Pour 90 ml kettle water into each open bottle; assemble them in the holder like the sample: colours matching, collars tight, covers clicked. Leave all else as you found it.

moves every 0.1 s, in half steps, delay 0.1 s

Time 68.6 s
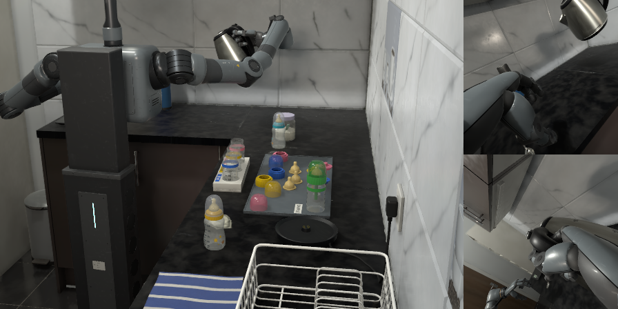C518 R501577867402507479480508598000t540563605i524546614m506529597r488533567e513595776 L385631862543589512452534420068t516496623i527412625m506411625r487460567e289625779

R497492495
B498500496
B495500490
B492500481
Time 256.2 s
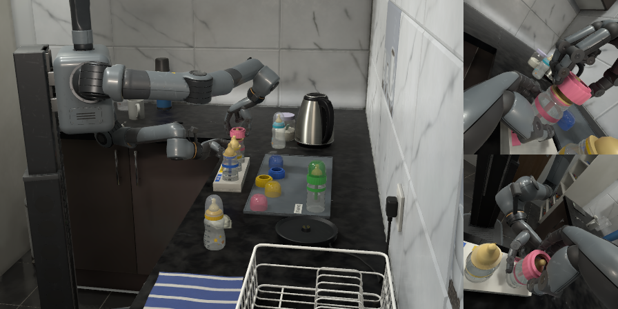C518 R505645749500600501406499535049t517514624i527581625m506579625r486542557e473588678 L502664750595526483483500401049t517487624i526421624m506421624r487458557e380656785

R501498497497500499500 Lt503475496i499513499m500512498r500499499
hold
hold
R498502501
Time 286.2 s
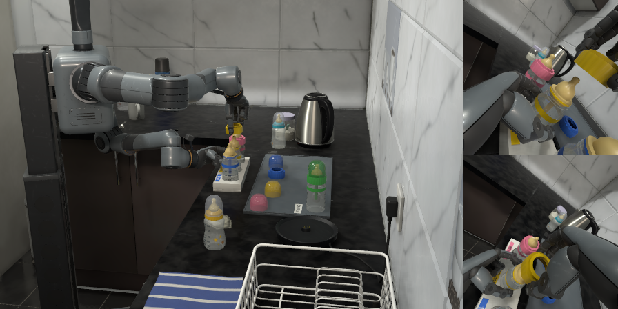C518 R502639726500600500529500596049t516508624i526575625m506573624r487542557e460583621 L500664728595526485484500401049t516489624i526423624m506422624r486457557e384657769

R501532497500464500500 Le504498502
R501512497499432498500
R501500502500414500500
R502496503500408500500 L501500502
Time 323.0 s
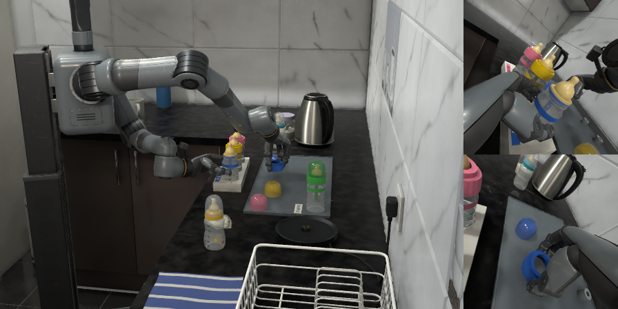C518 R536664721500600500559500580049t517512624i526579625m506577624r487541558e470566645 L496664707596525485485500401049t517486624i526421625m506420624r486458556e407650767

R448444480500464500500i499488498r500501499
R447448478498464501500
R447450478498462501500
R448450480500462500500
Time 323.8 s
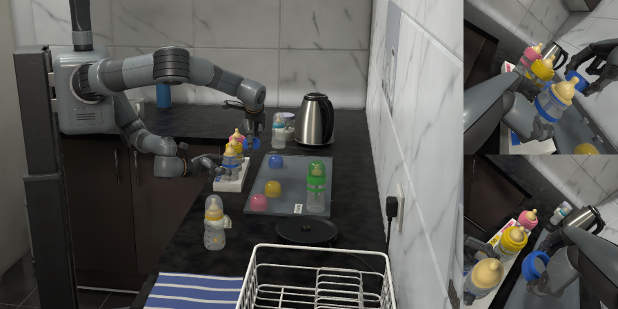C518 R514641712501600500510500600049t517512624i526579625m506577624r486542557e459563623 L496664707596525485485500401049t516486624i526421625m506420624r486458556e407650767

R449450477499462503500
R449456477498464501500
R449464477498464501500
R458498481499468503500e488496488
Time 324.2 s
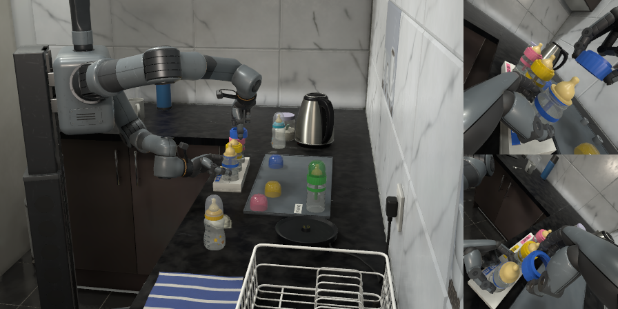C518 R503631707501600500483500599049t517512624i526579625m506577624r486542557e454561618 L496664707596525485485500401049t516486624i526421625m506420624r486458556e407650767

R471546487501476502500
R484572493500486500500
R493566497
R497544499498478501500
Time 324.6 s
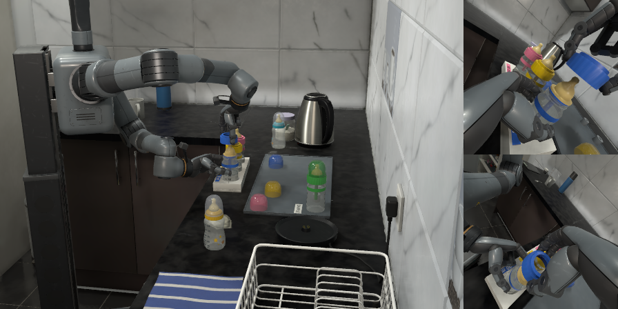C518 R497641705500600500468500595049t517512624i526579625m506577624r486542557e455565618 L496664707596526485485500401049t516486624i526421625m506420624r486458556e407650767

R500520500498442501500e538526540
R501504502500416500500e545522555
R501500502500406500500
R500500500499404498500
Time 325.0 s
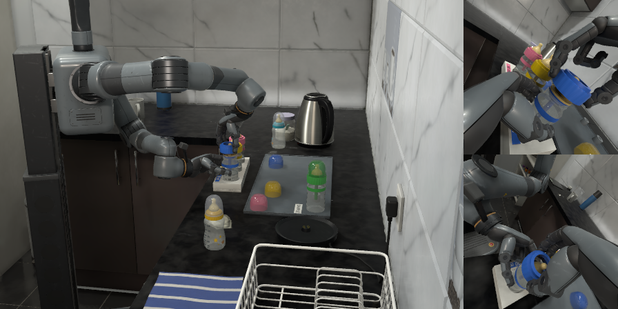C518 R497645705500600500430500571049t517512624i526579625m506577624r486542557e464571628 L496664706596526485485500401049t516486624i526421625m506420624r486458556e407650767

R500498500499404498500e538514571
R500498500497406499500
R500498500497406499500e525506564
R502500499497404499500
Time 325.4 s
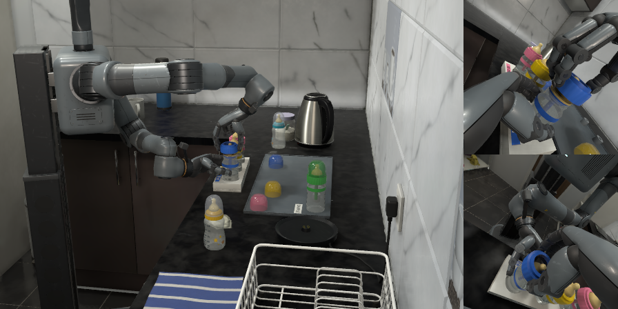C518 R497645705500600500400500508049t517512624i526579625m506577624r486542557e471574642 L496664707596525485485500401049t517486624i526421625m506420624r486458556e407650767

R502498499499404498500e516502549
R500498500499404498500
R500498500499406498500e505476535
R500500500499428498500e502470527
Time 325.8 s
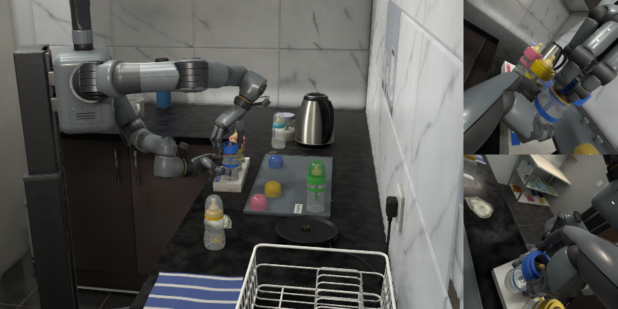C518 R497645705500600501419500441049t517512624i526579625m506577624r486542557e473572651 L496664707596525485485500401049t517486624i526421625m506420624r486458556e407650767

R500498500499464498500
R500500500
hold
hold
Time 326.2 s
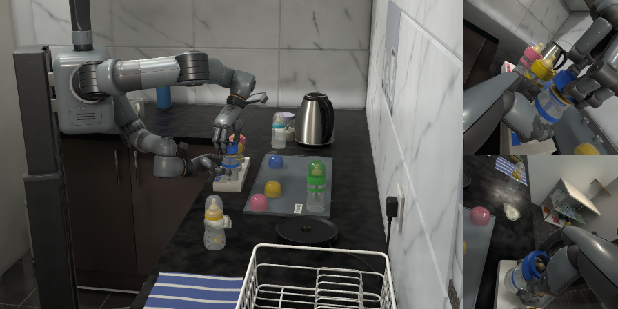C518 R497645705500600500437500423049t517512624i526579625m506577624r486542557e473570652 L496664707596525485485500401049t517486624i526421625m506420624r486458556e407650767

R499500503
R500502504
R503502505
R503504505
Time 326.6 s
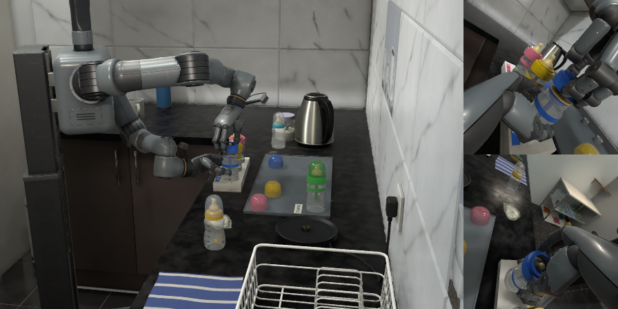C518 R497645705500600500436500423049t517512624i526579625m506577624r486542557e473571653 L496664707596525485485500401049t517486624i526421625m506421624r486458556e407650767

R502506503
R501508502
R500508500
R500510500
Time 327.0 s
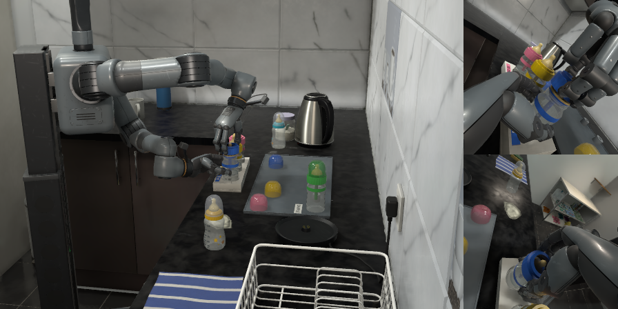C518 R498646706500600500436500423049t517512624i526579625m506577624r486542557e473572653 L496664707596525485485500401049t517486624i526421625m506421624r486458556e407650767

R500510500
R500510500
R498510501
R498510501
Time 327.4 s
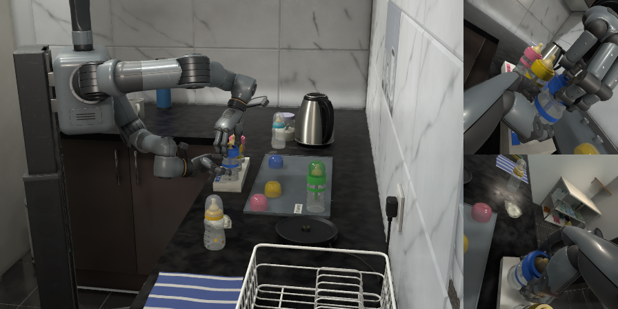C518 R498649706500600500436500423049t517512624i526579625m506577624r486542557e473573654 L496664707596525485485500401049t517486624i526421625m506421624r486458556e407650767

R500510500
R502510499
R500506500
R500500500
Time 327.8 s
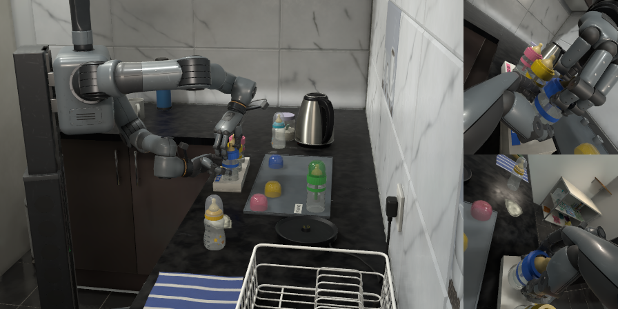C518 R498650706500600500436500423049t517512624i526579625m506577624r486542557e473574654 L496664707596525485485501401049t516486624i526421625m506420624r486458556e407650767

L500500500
hold
Lm500511498r500499500
hold
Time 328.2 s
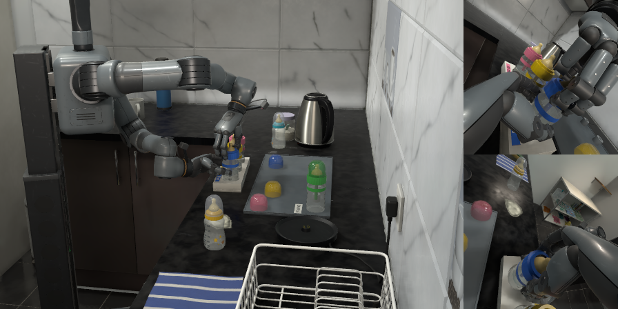C518 R498650706500600500436500423049t517512624i526579625m506577624r486542557e473574654 L496664707596525485485501401049t516486624i526421625m506420624r486458556e407650767

hold
R501500502500522500500t503530494i499486498m500486496 Lt503470493i499516497m500514497
R501500502500546500500t504542488i498479496m500480494 Lt505459487i498522495m500520494
R501500502500570500500t505543487m500479494 Lt505457486i498523495
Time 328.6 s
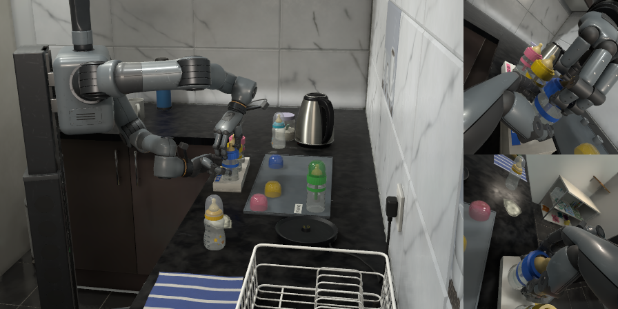C518 R498650706500600500428500431049t516513624i526579625m506577624r486542557e473574653 L496664707596525485485500401049t516486624i526421625m506420625r486457556e407650767

R500500500502588499500t505544486i498477495m500478493e497504472 Lt505456486i498524495m500522494
R500500500502596499500
R500500500501598502500e487494452
R500500500501600502500
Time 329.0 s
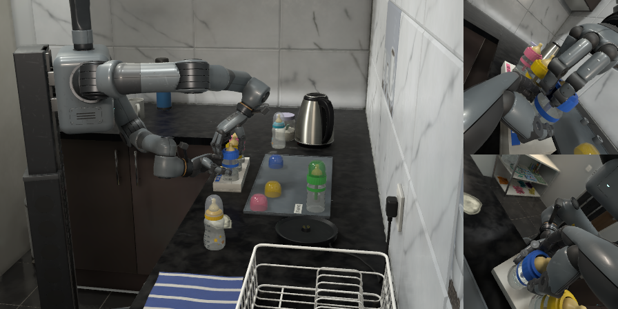C518 R498650706501600500401501488048t516513624i526579625m506577625r486542557e472575645 L496664707596525485485500401048t516486624i526421625m506421625r486457556e407650767

R500500500500600500500
R497500499502598499500e470486427
R497500499503598501500
R497500499503598501500e460474433
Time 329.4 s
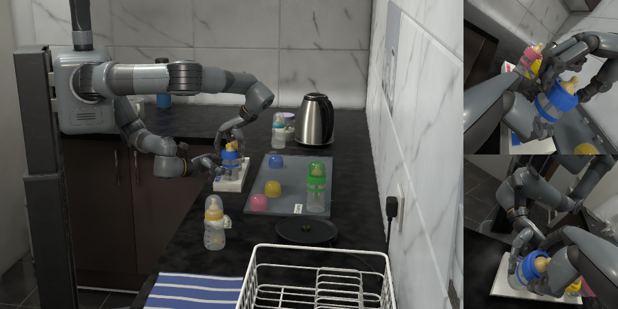C518 R498651706501600499419501559048t515513624i526579625m506577625r486542557e465572630 L496664707596526485485500401048t516486624i526421625m506421625r486457556e407650767

R498500501501598502500
R498500501501598502500
R497500499500594500500t507544486m500477493e456458459
R496500500502578499500
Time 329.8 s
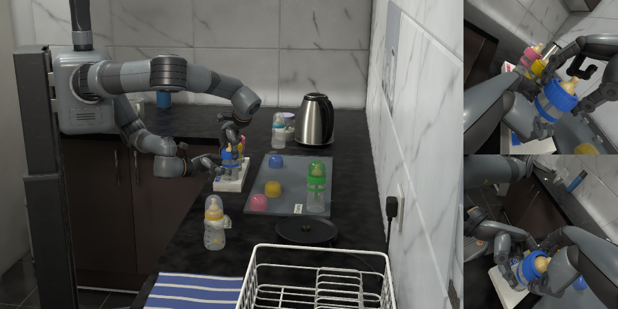C518 R498651706500600499480501598048t515513624i526579625m506577625r486542557e456564619 L496664707596525485485500401048t516486624i526421625m506421625r486457556e407650767

R495500503502560499500
R497500502500550500500
R497500502500548500500
R495500503501546502500
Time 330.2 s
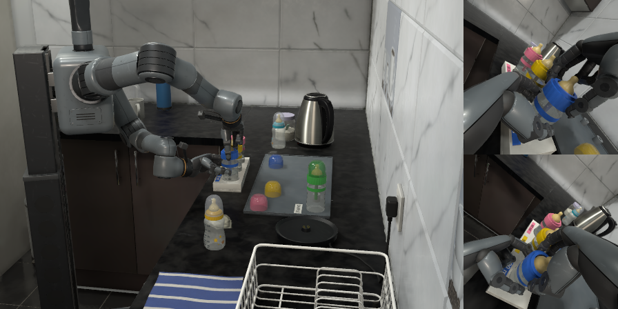C518 R498651706500600499526501597048t515513624i526579625m506577625r486542557e451558616 L496664707596525485485500401048t516486624i526421625m506421625r486457556e407650767

R493500504501546502500
R495500503500548500500
R497502502500552500500t509544485
R497502502498568501500e504532495
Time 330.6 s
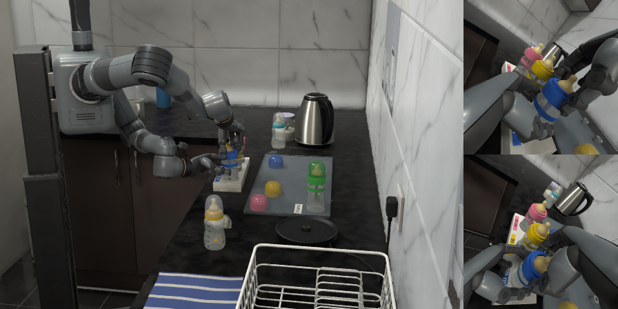C518 R498651706499600500558500581048t515513624i526579625m506577625r486542557e449564612 L496664707596525485485500401048t517486624i526421625m506421625r486457556e407650767

R497502502498582501500
R496502505499556498500
R496500505
hold
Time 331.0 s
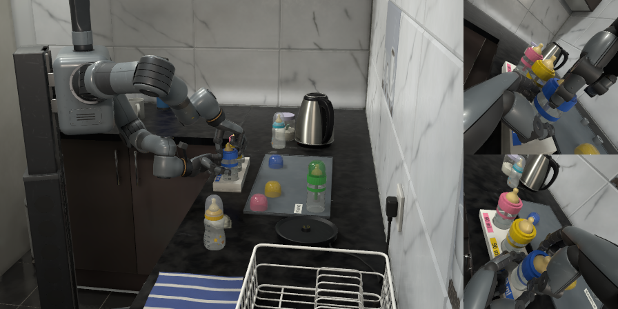C518 R498651706500600501588499548048t517514624i526579625m506577625r486542557e451568613 L496664707596525485485500401048t517486624i526421625m506421625r486457556e407650767

R497500502498500501500
hold
hold
R500500500500500500500
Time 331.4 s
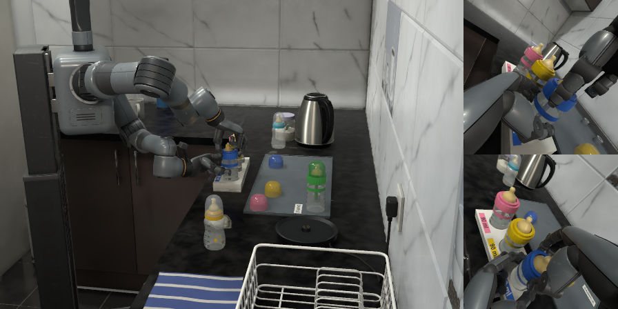C518 R498651706500600500588500547048t517514624i527579625m506577625r486542557e451568613 L496664707596525485485500401048t517486624i526421625m506421625r486457556e407650767

hold
hold
hold
Rt505538489i498480496m500480494
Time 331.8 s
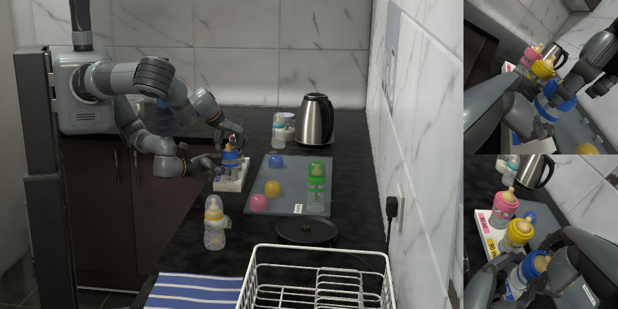C518 R498651705500600501589499546048t518514624i527579625m506577625r486542557e451568612 L496664707596525485485500401048t517486624i526421625m506421625r486457556e407650767

Rt502516498i499491499m500491498
Rt500499500i500501500m500500501
Rt500499500i500501500m500501500
Rt500499500i500502500m500501500
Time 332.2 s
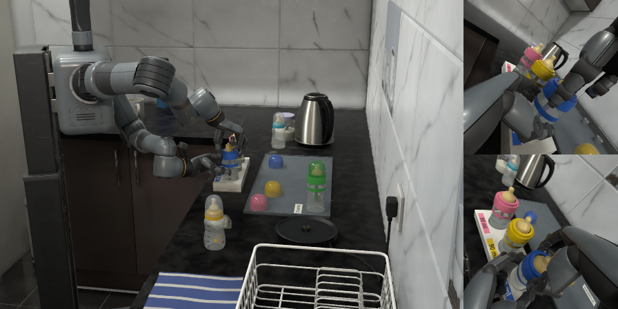C518 R498651705500600501589499546052t517511624i527581625m506579625r486542557e451568612 L496664707596525485485500401048t517486624i526421625m506421625r486457556e407650767

Rt501499500i500502500m500502500
Rt501496500i500504500m500504500
Rt500492500i501509500m500510500r500499505
Rt499494500m500510499r500498506
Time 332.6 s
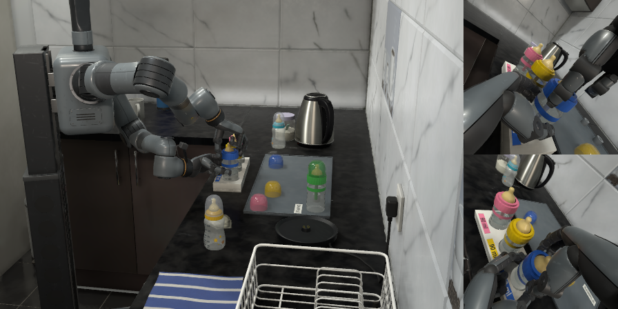C518 R498651705500600501589500547059t518509624i527585625m506583625r487542557e451568613 L496664707596525486485500401048t517486624i526421625m506421625r486457556e407650767

Rt499498500i500503500m500505499r500498507
R500500500500498500500i500498500m500499500r500499505
R499500503500480500500t500501500i500497500
R498500504500458500500t500501500r500500502
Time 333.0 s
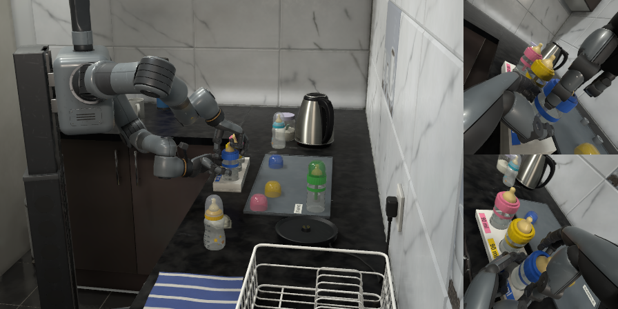C518 R498651706500600501586500552067t517505624i527589625m506589625r487540566e451568612 L496664707596526485485501401048t517486624i526421625m506421625r486457556e407650767

R498500501499448498500m500499500
R500500500499448498500
R498500501500450500500
R500498500500452500500
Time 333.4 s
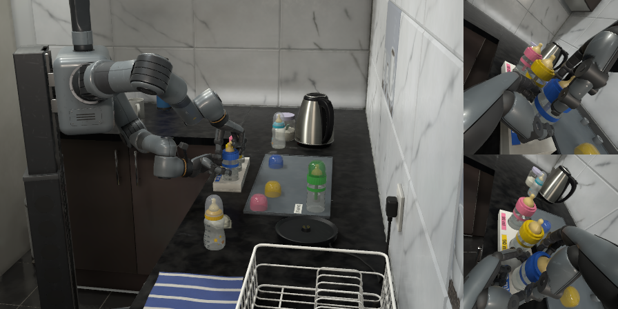C518 R498651706500600500563500577066t517505624i527588625m506588625r487540567e449564612 L496664707596526485485501401048t516486624i526421625m506421625r486457556e407650767

R500498500500452500500e509454527
R504500500500454500500e513458529
R504500500499454498500e514486519
R500502500499452498500
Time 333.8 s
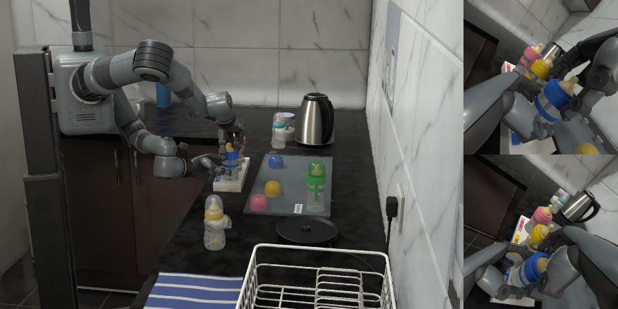C518 R498651706500600500533500594066t517505624i527588625m506588625r487540567e452558617 L496664707596526485485501401048t516486624i526421625m506421625r486457556e407650767

R499502498500450500500
R497500499498450501500
R498500501498450501500
R499500503500450500500
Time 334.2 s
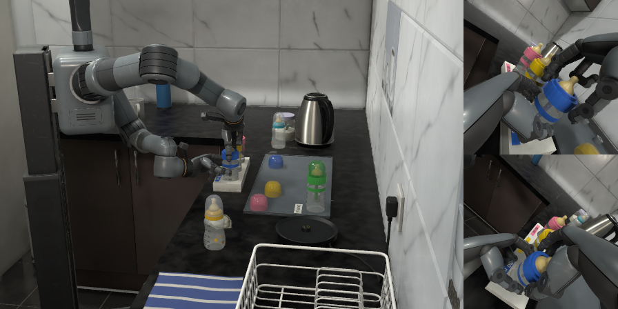C518 R498651706500600499496501600066t517505624i527588625m506587625r487540567e455563618 L496664707596526485485501401048t516486624i526421625m506421625r486457556e407650767

R498500501500436500500e527524526
R500500500499416498500
R503500501499406498500
R503502501498402501500e546528568
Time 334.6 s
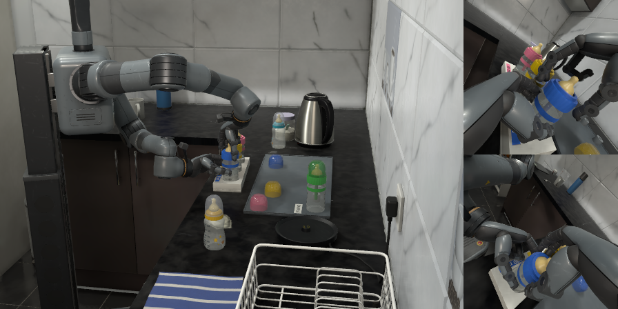C518 R498651706500600500446500584066t517505624i527588625m506587625r487540567e463570626 L496664707596526485485501401048t516486624i526421625m506421625r486457556e407650767

R500502500498400501500
R500500500499402498500e535514573
R502500499498402497500
R502500499498400497500e523502568
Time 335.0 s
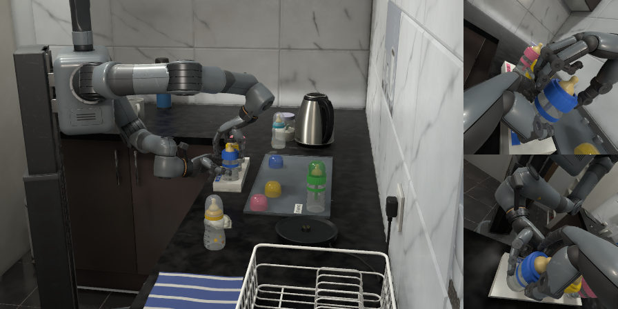C518 R498651706500600501404500527066t517505624i527588625m506587625r487540567e470574641 L496664707596526485485501401048t516486624i526421625m506421625r486457556e407651767

R502502499497400499500e517492567
R502502499496400498500
R502500499498400497500
R502500499498404497500e503488528
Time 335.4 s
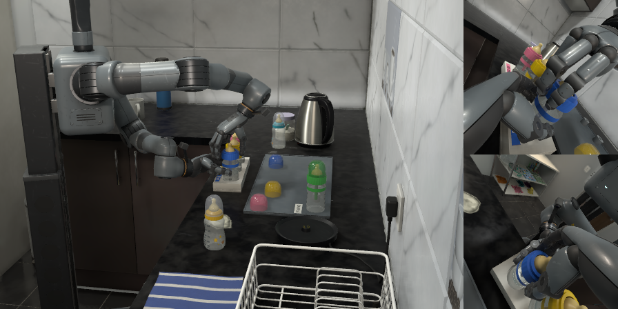C518 R498651706499600501411500454066t517505624i527588625m506587625r487540567e473574652 L496664707596526485485500401048t516486624i526421625m506421625r486457556e407651767

R502500499499432498500
R500500500499470498500
hold
hold
